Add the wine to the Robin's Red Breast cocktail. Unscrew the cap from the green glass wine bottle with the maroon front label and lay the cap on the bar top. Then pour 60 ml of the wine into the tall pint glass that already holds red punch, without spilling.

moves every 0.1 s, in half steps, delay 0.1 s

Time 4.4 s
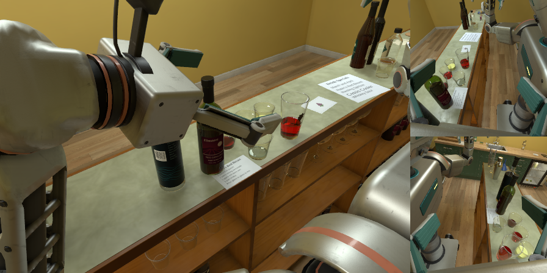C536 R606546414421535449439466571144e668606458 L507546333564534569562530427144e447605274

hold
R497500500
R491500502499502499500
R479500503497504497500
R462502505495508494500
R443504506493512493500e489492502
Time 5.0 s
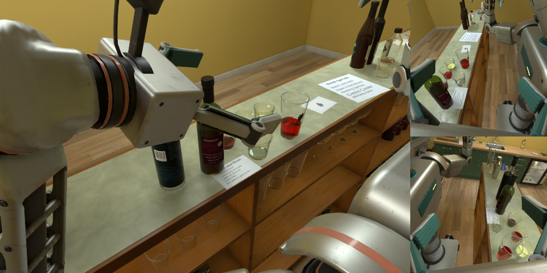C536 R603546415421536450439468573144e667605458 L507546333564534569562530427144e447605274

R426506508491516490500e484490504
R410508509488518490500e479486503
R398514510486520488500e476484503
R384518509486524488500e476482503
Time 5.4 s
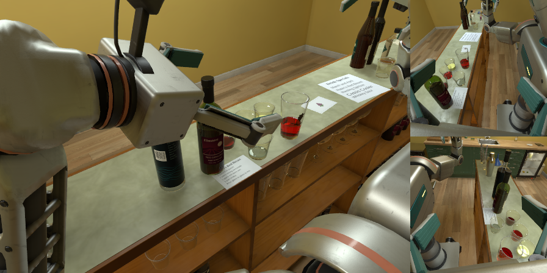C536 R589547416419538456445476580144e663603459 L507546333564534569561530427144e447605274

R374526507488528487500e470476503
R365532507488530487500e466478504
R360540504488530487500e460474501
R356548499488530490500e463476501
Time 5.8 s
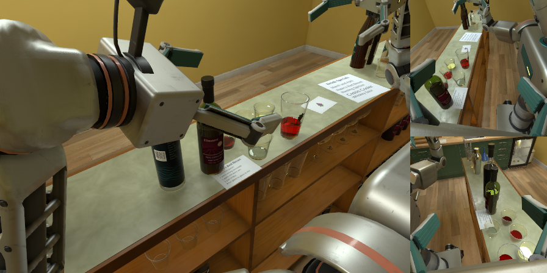C536 R568552417416542465456487589144e658598459 L507546333564534569562530427144e447605274

R356556496489530491500e465472500
R359564491490530492500e465474500
R366572487492528494500e462468497
R373580483495526494500e462470497
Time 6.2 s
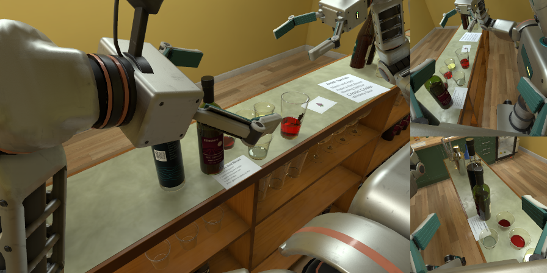C536 R547560417414545475470494595144e653595459 L507546333564534569562530427144e447605274

R381586479497524497500e463470496
R392588477497520500500e465472494
R403592474497518500500e468472494
R415594472497514500500e472466493
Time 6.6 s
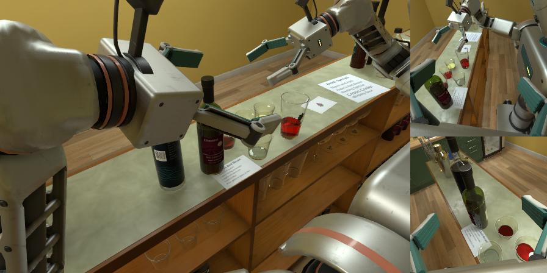C536 R527574414413547486482497598144e646589459 L507546333564534569561530427144e447605274

R428594471499510499500e472468493
R440594470499506499500e475474493
R453590472499504499500e476474492
R463586474e479476492
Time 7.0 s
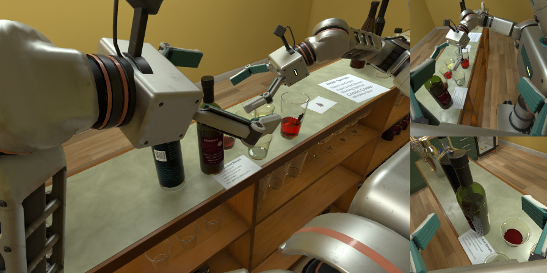C536 R514592409413548490488498599144e640583457 L507546333564534569562530427144e447605274

R471578477499502499500e483478494
R480572481499500499500e486480494
R485562484497500497500e490482495
R491552487e490486495
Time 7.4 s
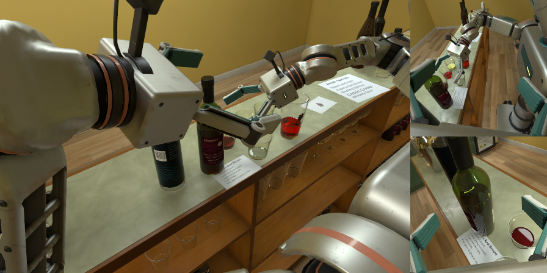C536 R510604405413548490489499599144e638580456 L507546333564534569562530427144e447605274

R496538490e494490497
R499526493500498497500e494492497
R499514496e499492499
hold
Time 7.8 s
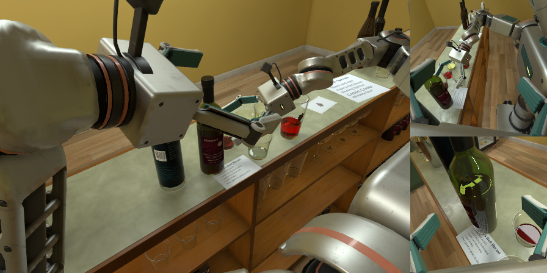C536 R509609404414549490488500599144e637579456 L507546333564534569562530427144e447605274

R500502500500500500500
hold
hold
hold
R494504500500500500460
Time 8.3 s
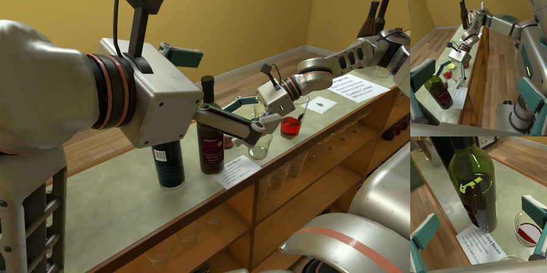C536 R509609404414549489488500599144e637578455 L507546333564534569562530427144e447605274

R486508499500500500460
R472516496500498500460
R459524494
R448530493500498500468
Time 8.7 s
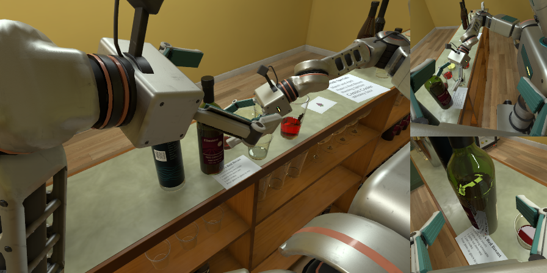C536 R506611403414550489487500599117e635579455 L507546333564534569562530427144e447605274

R442534493
R447530492
R456526494
R469516496
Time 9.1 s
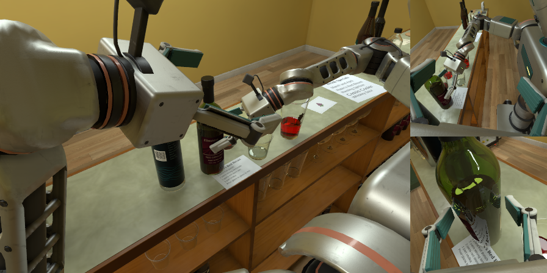C536 R496617402414550488486500599097e625584453 L507546333564534569562530427144e447605274

R480510499
R490506498
hold
hold
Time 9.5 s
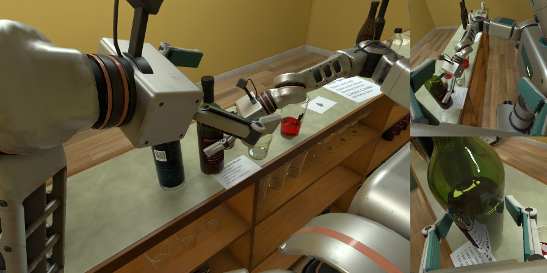C536 R494618402414550488487500599097e623585453 L507546333564534569562530427144e447605274

hold
R500500500500500500460
R500500500500498500460
R500500500500498500460
R500500500500500500460
R500500500500500500460
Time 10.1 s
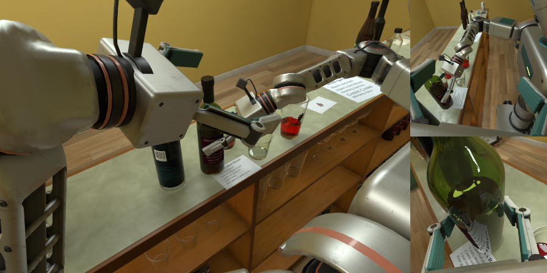C536 R494618402414550488486500599072e623585453 L507546333564534569562530427144e447605274

R501500499500500500490
R501498499500500500490
R501490499500500500490
R501478499e504480499
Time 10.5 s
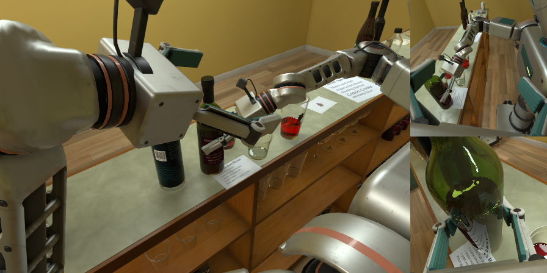C536 R494618402414549488486500599072e623585453 L507546333564534569562530427144e447605274

R500458500e504466496
R500436500e505456493
R501426499e506450492
R504422499
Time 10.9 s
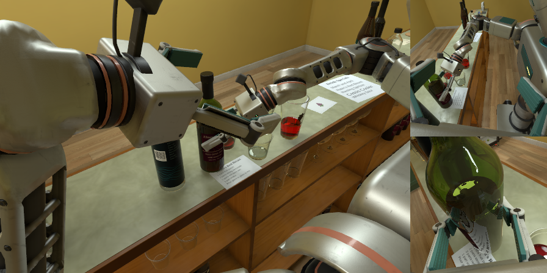C536 R494613402414550488486500599072e623579452 L506546333564534569562530427144e447605274

R503432500
R501448501
R501468501
hold
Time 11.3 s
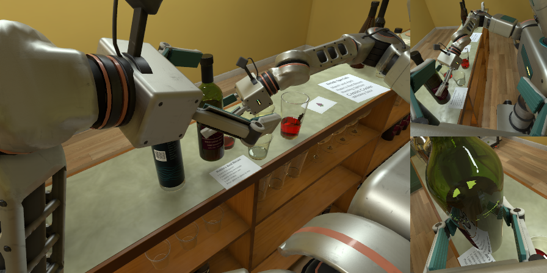C536 R494603402414550488486500599072e624574451 L506546333564534569562530427144e447605274

hold
hold
hold
hold
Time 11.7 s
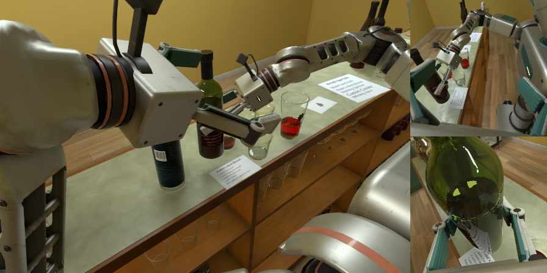C536 R494602402414550488486500599072e624574451 L506546333564534569562530427144e447605274

R507492499 L504498502501502504489
R517486498500498497500 L508496506502504509478
R536472497502496496500 L519492518506508516500
R555458495503494492500 L528488528510512526468
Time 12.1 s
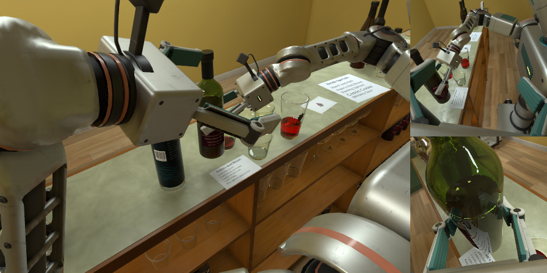C536 R495602402414550488486500599072e625574451 L507546333564535568560532427143e447604274

R581446494506490489500 L541486541515520540500
R604440492506488486500 L550488549520528555490
R618444490508486485500 L556494552523536563500
R628452489508484482500 L559500549523540566489
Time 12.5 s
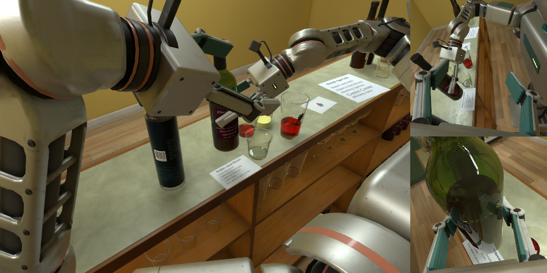C536 R508593401419556485480498598072e637565452 L513544341563545564540551424101e447591285

R631466486509482481500 L555508545523542563500
R634480483509480478500 L549516539523546563490
R634500478511480476500e581482497 L547526536523548560500
R631518475511478474500e571486495 L544532533521552559489
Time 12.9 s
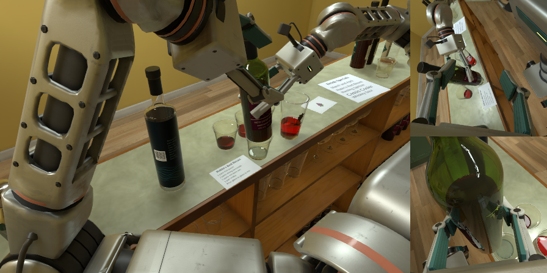C536 R530588399427566480470496595072e651561452 L522545348558560555498568427079e449579296

R625540467513476469500e555490495 L544542533519554556500
R614558461514474468500e534492496 L541548533517556555493
R598576453514474465500e510492496 L539558537516558553500
R583588449514472465500e486492497 L538564539515558549500
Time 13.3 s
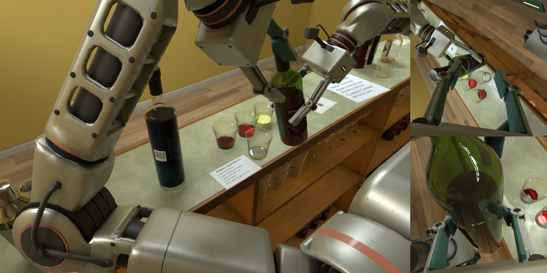C536 R549596393442578477457494590072e659560451 L529552354552573545455568442060e452573304

R563588448514474468500e466490496 L532560538511548539500
R546580453513478472500e455490495 L524550535507534526500
R529558463508484479500e459492497 L514534528504520516500
R518536475506490486500e469492496 L508522517502512509500
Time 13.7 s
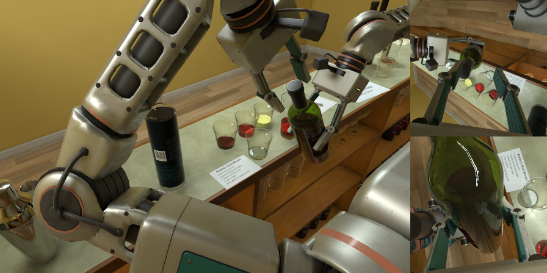C536 R559610385459588477444496583072e652559451 L535562360546581536428558461060e455572311

R509516486e483494496
Re492496497 L504504504
hold
hold
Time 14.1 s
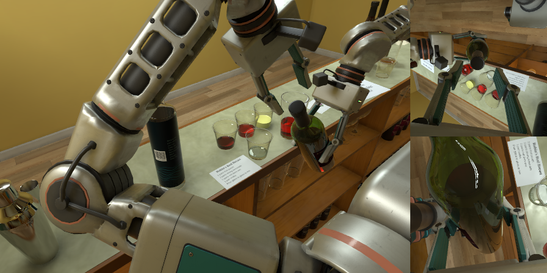C536 R561614382464590477441497581072e650559450 L535564362545582535425556465060e455572312

hold
L503506503500500500492
L507516507
L515532516
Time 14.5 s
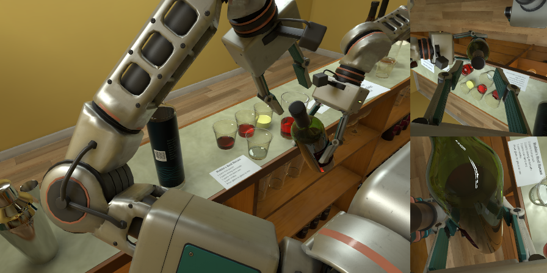C536 R561614382464590477441497581072e650559450 L536564362545582535425556465060e455572313

L522546524
L526550525
L526546522
L519534515
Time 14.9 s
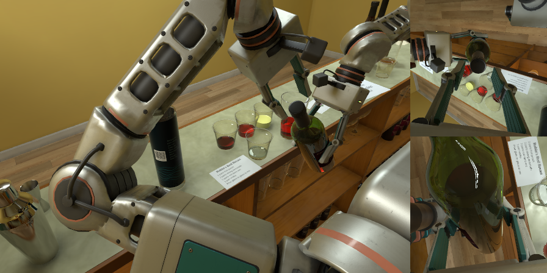C536 R561614382464590477441497581072e650559450 L539571366545582535425556464052e455577316

L512524510500498500500
hold
hold
hold
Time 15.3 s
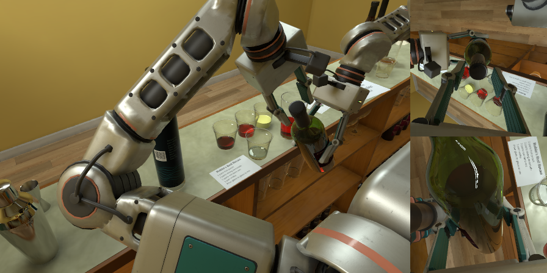C536 R561614382464590477441497581072e650559450 L541575368545582535426556464052e456578318

L501500499500500500460
L501500499500500500460
L501500499500500500460
L501500499500500500460
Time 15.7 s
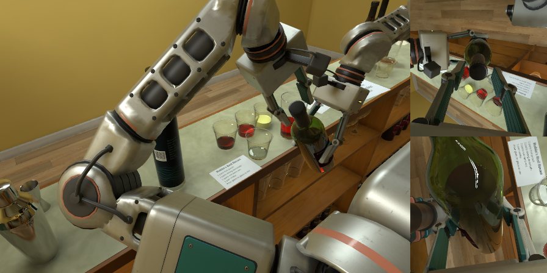C536 R561614382464590477441497581072e650559450 L541575368545582535426556464041e456578318

L499500499500500500468
hold
L500500500500498500500
L500500500492486494500
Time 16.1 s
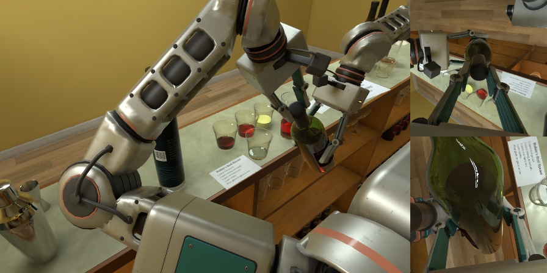C536 R561614382464590477441497581072e650559450 L541575368545582536426556464032e456578318

L501500499482468486500e502504509
L500500500466438474500
L500498500452412462500
L500498500443394455500
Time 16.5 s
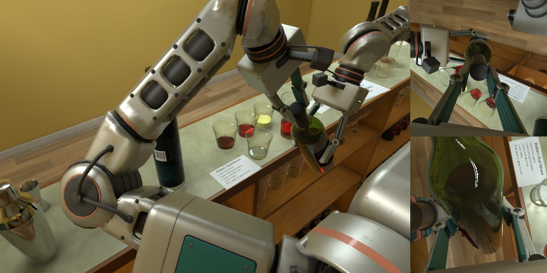C536 R561614382464590476440498580072e650559451 L541575368545582535441557443032e456579319

L500498500440386452500e504514516
L501500499439384451500
L500500500439384451500
L500498500439384451500
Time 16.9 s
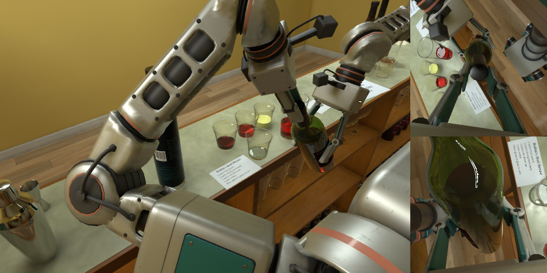C536 R561614382463590477441497581072e651559451 L541575368545582535504537407032e457581321

L500498500440384452500
L500498500440384452500e506514519
L499498501440384452500
L499500501438384453500
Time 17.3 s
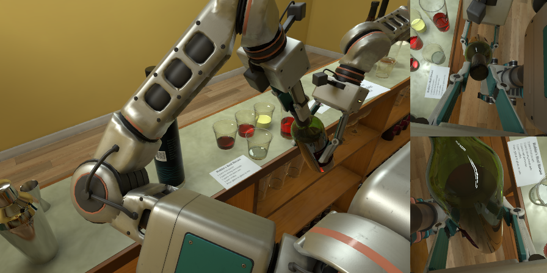C536 R561614383463590476442498581072e650559451 L541575367545582535567495426032e458583324

L499500501438384453500
R503496497504498499500 L499500501438382453500e509514522
L499498501438382453500
L499498501438382453500
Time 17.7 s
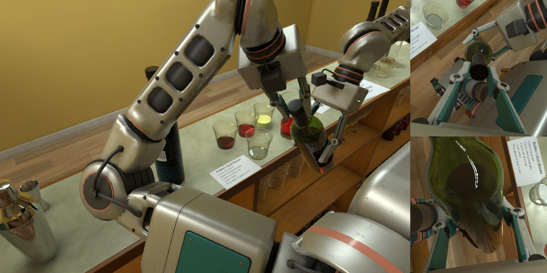C536 R561614383464590476442498582072e650559451 L541575367546582535589459480032e459585327

L497498503437384455500
L499500501437384455500e513508523
L499500501437384455500
L499500501437384455500
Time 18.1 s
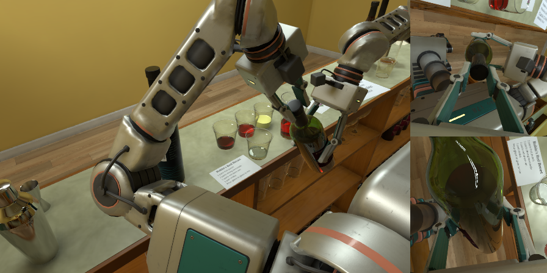C536 R561614383464590476443499582072e650559450 L541575367546581535557442559032e461588332

R504494499 L499500501435384456500
L497500500434384455500
L497500500436384453500e509502513
L497500500436384453500e503496503
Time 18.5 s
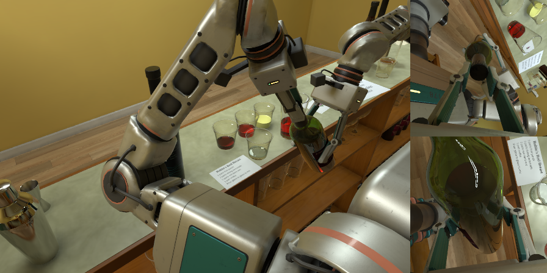C536 R561614383465591477442499582072e650559450 L541574368546581536490464593032e463590335

L499500499437388455500
L499500499442400461500
L499500499453418467500
L497496497470446479500
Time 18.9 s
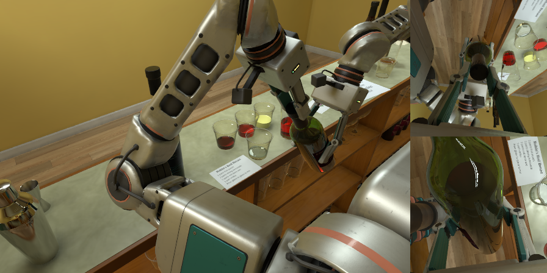C536 R561614382465591477442498581072e650558450 L541574368545582536432505574032e464590337

L496492496
hold
hold
hold
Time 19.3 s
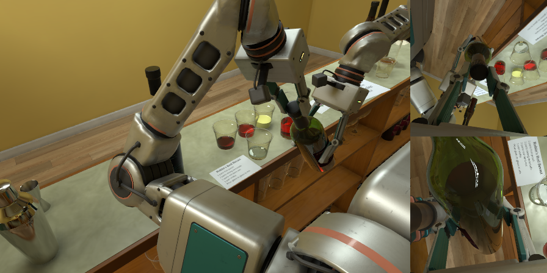C536 R561614382464591477441497581072e650558450 L540574367545582536422517560032e465590337

hold
hold
L494496497
L489490494
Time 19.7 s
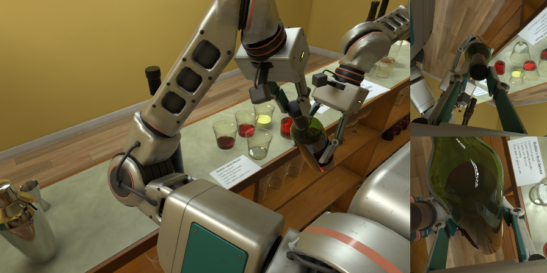C536 R561614382464591477441497581072e650558450 L540573367544582536422517560032e465590337

R501494499500498500500 L474478486501504501500
L453470478503508506500
L425474468505520514500
L400484464508530520500e440458376
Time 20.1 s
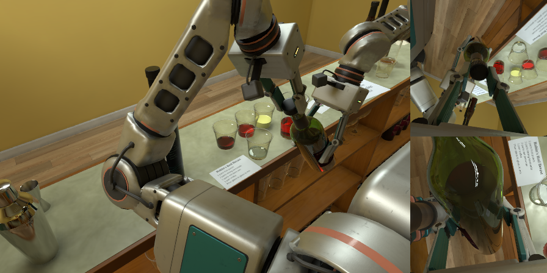C536 R561614382464590477441497581072e650559450 L535570365544583535423515562032e460586330

L383506464509540527500e435462343
R500494500 L376524465511548530500
L377542469511552533500
L381554473510556534500
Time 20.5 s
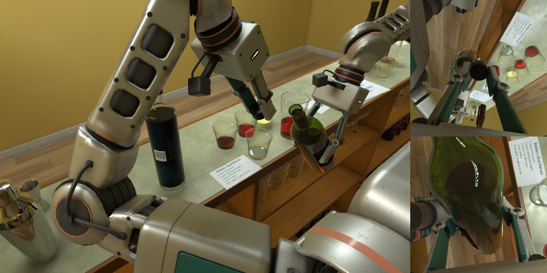C536 R561614382464590477441497581072e650559450 L516571359538587530438500579032e451581305

L382564478508558536500
R501494501 L385570481507560534500
L388576481506560533500
L392580482504560531500
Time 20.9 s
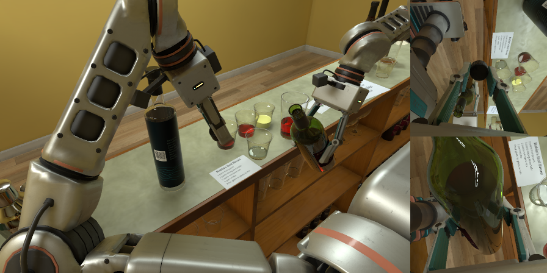C536 R561614382464590477441497581072e650559450 L496582356530593523469487594032e448581287

L394584485503560530500
L397588488502562528500
L401590490500562527500
L403594491500560527500
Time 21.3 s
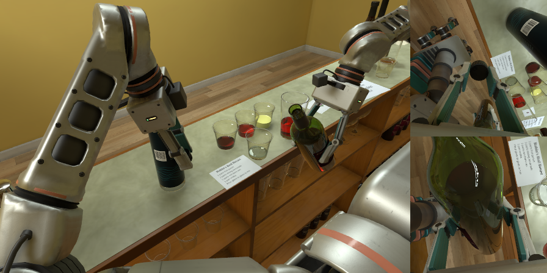C536 R561614382464590477441497581072e650559450 L479596354521597515505484599032e448582277

L406596492499560525500
L408600494498558524500
L412602496495558521500
L418606499493556520500
